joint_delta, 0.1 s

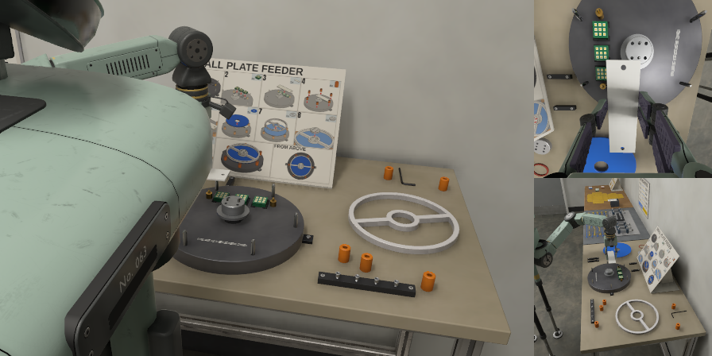R joints -54 113 77 100 63 97 40, 693 -11 129, -1 -3 -100, -100 0 1, 47. Torso joints 603. Base. Camera -221 -300 589, 88 13 -45, 17 -98 4

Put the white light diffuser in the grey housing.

R594505539457517482461494 B500500500
